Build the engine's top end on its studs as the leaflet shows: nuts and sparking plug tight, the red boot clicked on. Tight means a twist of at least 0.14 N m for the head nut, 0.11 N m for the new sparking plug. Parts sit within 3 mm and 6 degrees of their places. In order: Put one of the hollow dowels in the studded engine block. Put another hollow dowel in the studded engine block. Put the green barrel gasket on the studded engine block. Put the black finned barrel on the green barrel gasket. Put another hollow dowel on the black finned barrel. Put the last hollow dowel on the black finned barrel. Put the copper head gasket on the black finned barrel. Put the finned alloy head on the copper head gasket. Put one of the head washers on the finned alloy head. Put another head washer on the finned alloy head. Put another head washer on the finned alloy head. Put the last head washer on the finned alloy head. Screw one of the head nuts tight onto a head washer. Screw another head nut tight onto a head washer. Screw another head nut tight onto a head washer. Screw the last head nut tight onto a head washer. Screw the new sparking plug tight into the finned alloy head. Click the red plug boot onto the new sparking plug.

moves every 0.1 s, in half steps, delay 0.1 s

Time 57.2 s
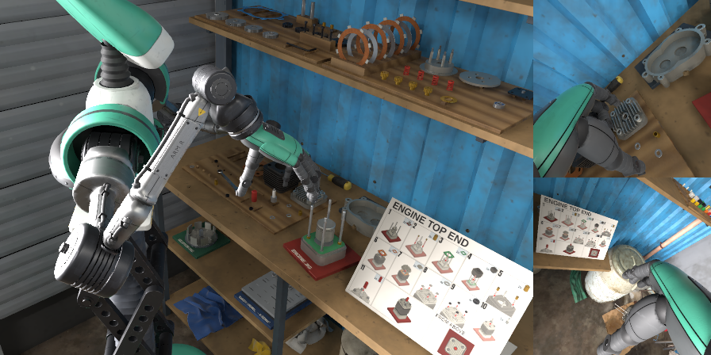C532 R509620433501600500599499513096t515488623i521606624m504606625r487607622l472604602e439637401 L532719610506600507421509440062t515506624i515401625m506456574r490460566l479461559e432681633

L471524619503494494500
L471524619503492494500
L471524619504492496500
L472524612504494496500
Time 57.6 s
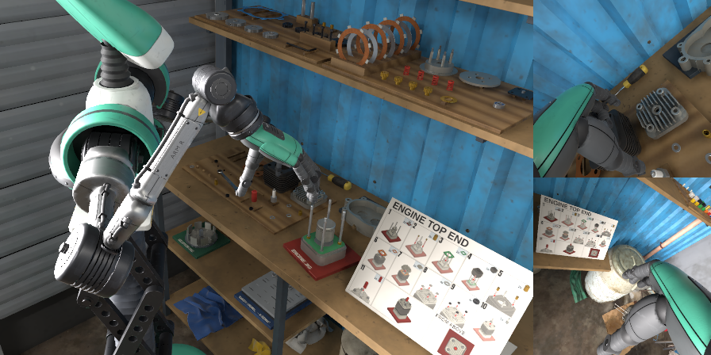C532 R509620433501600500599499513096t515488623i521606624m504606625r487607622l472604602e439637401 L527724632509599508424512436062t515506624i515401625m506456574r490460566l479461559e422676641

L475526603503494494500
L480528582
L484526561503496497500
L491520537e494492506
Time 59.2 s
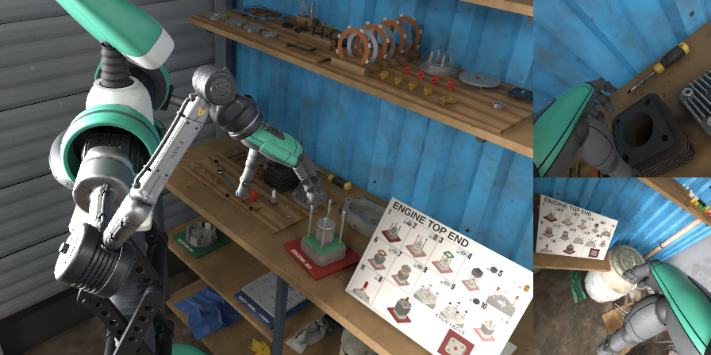C532 R509620433501600500599499513096t515488623i521606624m504606625r487607622l472604602e439637401 L521733659513599512428517433096t515531612i520375611m504396616r486417616l476438602e414669646

Lt500503496i501497497r502476492l496459482
Lr501487493l500489490
L500500500t501498502i500502503m500502503r501497500l503503502
L501504499t500492507i500508507m500508507r500501503
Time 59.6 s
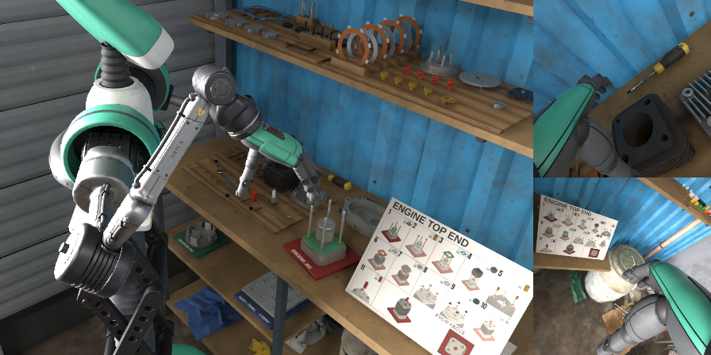C532 R509620433501600500599499513096t515488623i521606624m504606625r487607622l472604602e439637401 L521733659513599512428517433096t515536607i521371607m504371609r487372606l471381591e414669646

L504508499t500492507i500502502m500501501l500498498
L506512497t500496503i500502501m500501500r500504504l499497497
L507514496t500499501i500504503m500504503r500504503l499499499
L507516493t500499501i500504504m500504504r500504503l500502502
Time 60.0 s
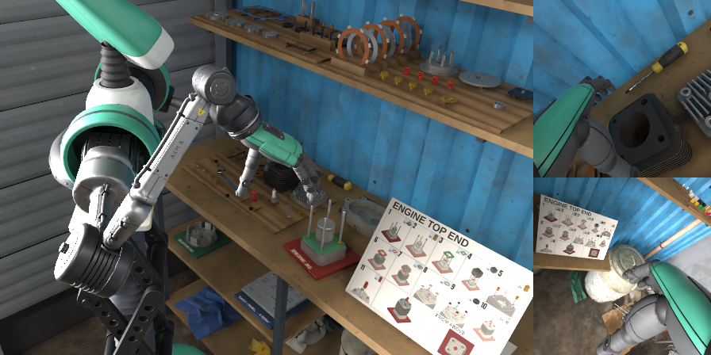C532 R509620433501600500599499513096t515488623i521606624m504606625r487607622l472604602e439637401 L522735658512599511428517433096t515529613i521375611m504374611r487377612l471382591e415670645

L507518493t500498502i500504504m500504504
L507520496t500498501i500501501m500501501
L506522494t500498501i500503501m500502501
L503526497t500500499i500502501m500502501
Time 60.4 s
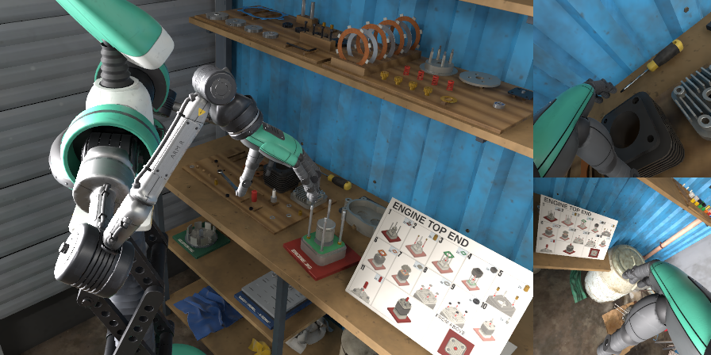C532 R509620433501600500599499513096t515488623i521606624m504606625r487607622l472604602e439637401 L524739657512599512428517433096t515526615i521380615m504378616r488380614l471384593e417674643

L501530499i500502501m500501500
L500528500t500496502i500503502m500502501
L500522500t500500501i500499500m500501501
L500512500i500499500
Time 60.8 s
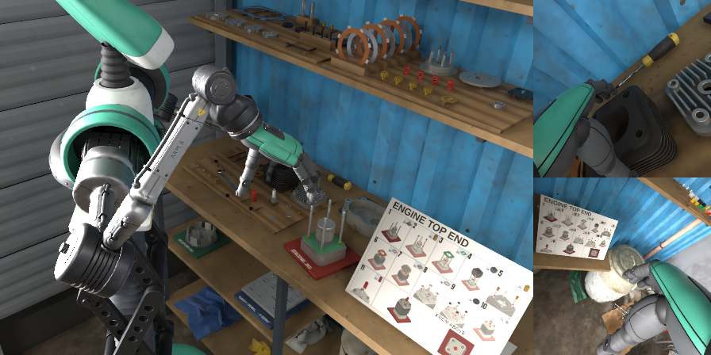C532 R509620433501600500599499513096t515488623i521606624m504606625r487607622l472604602e439637401 L524746657512599511428517433096t515524616i521382617m504381617r488380614l471384593e418677640

hold
hold
Lt500498501i500504503m500503502r500503502l500503503
Lt500491505i500510506m500508506r500509506l500508507
Lt500488507i500514508m500512508r500512507l500511508
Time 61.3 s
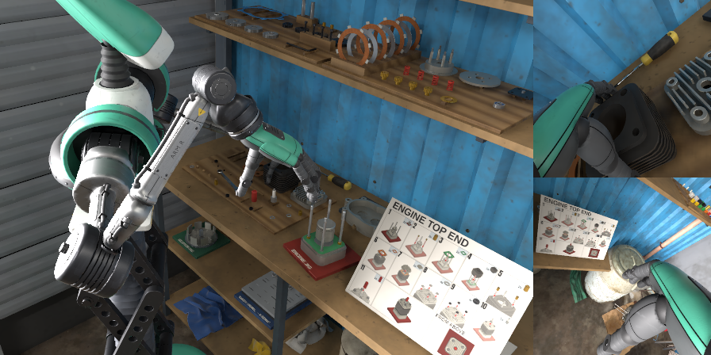C532 R509620433501600500599499513096t515488623i521606624m504606625r487607622l472604602e439637401 L524746657513599512428517433096t515523617i521385619m504384620r488384616l471387596e418678640

Lt500492504i500509504m500513505r500513505l501510507
Lt500503497i500502500m500514502r500501500l501509506
Lt501490504i500509504m500502500r500501500l500503502
Lt500469508i499515505m500504500
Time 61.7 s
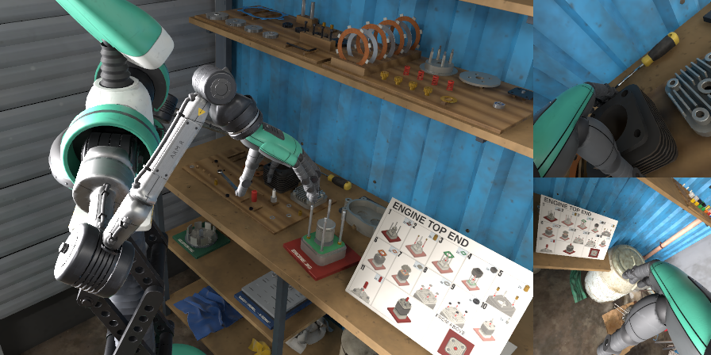C532 R509620433501600500599499513096t515488623i521606624m504606625r487607622l472604602e439637401 L524746657513598512428517433096t515523618i521388621m504393624r488390619l472399604e418677640

Lt500453508i499522506m500508501r500503501
Lt502452506i499526507m500512502r500505502
L501504501500500500500t503459504i499528507m500515502r500508502l500501500
Lr500509503l500502501
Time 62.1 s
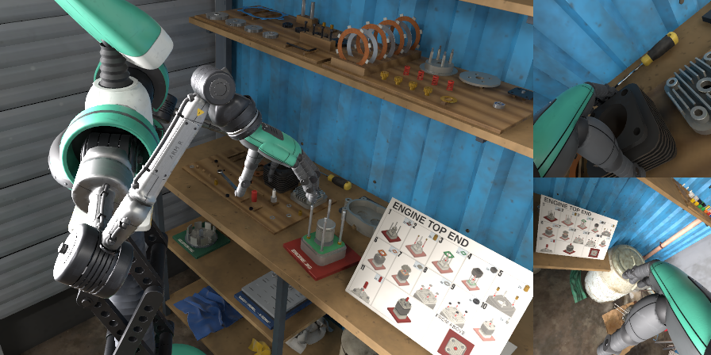C532 R509620433501600500599499513096t515488623i521606624m504606625r487607622l472604602e439637401 L524746656513598511428517433096t513512622i521386621m504390624r487388619l472398603e418677640

Li499529508l500499499
hold
hold
L501498501t502462504r500509503l500497498
L501492501
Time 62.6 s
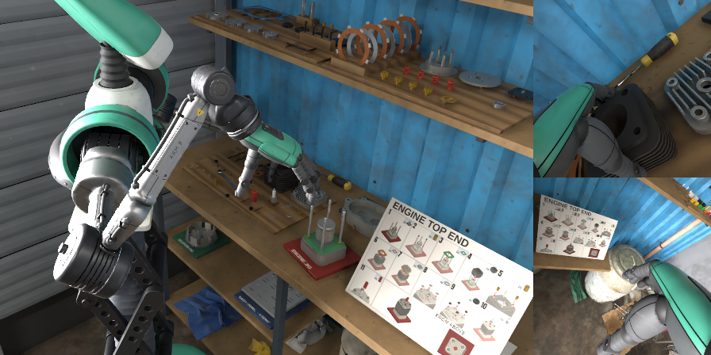C532 R509620433501600500599499513096t515488623i521606624m504606625r487607622l472604602e439637401 L524746656513598512427518434096t514512622i521385620m504390624r487389619l472397603e417677640

L503486500
L503480500
L503476500t500462504i499530507r501510503
L500474500
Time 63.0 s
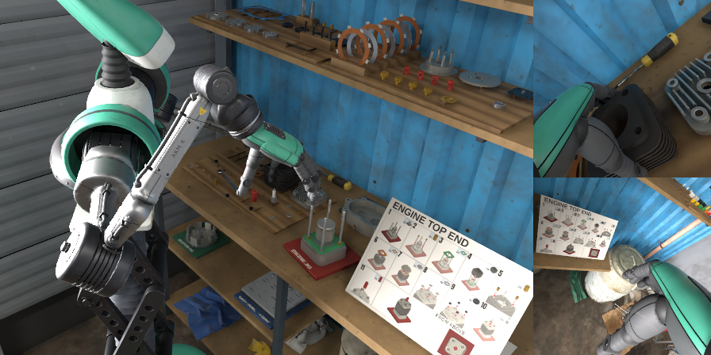C532 R510620433501600500599499513096t515488623i521606624m504606625r487607622l472604602e439637401 L524745657513598512427518434096t516513622i521388621m503391625r487390620l471395601e417677641

L499476499
L500480500t498461504i500522505m501513501r501508502
L500490500
Lt499460503i500518504m501511501r500503500
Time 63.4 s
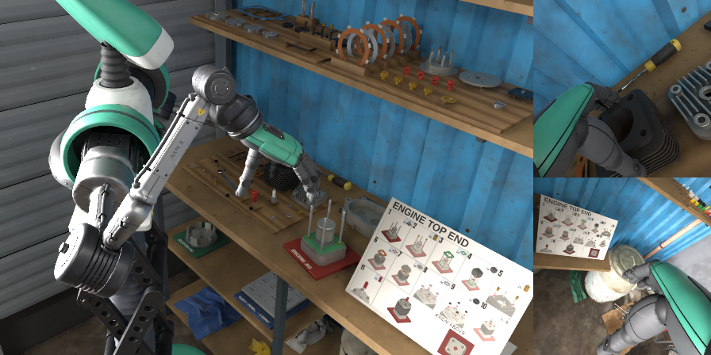C532 R509620432501600500599499513096t515488623i521606624m504606625r487607622l472604602e439637401 L524741656514598512428518433096t515509624i521398625m504398625r488398623l471394601e417675642

Lt499463503i500518504
Lt499464503i500517504
Lt500472504i500513503m500508501
Lt500491502i500504501m500503500r500501500
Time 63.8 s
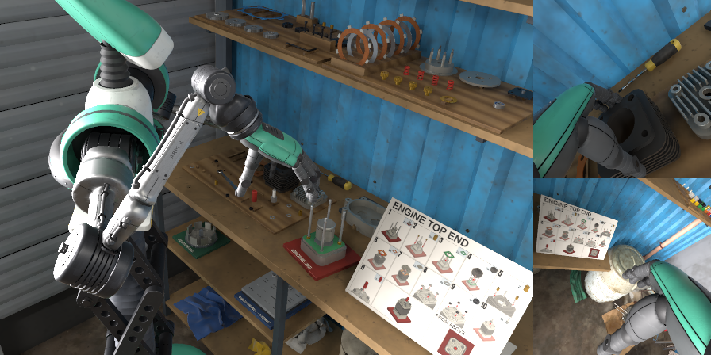C532 R509620433501600500599499513096t515488623i521606624m504606625r487607622l472604602e439637401 L524741656514598512428518433096t514510624i521398625m504399626r488398622l471394601e417675642

L503502506t500499500i500499500m500499500r500499500
Lt500499500i500498500m500498500r500498500l500498499
Lt500499500i500496499m500496500r500497500l500497498
L503502503t500499501i500496499m500496500r500497500l500497498
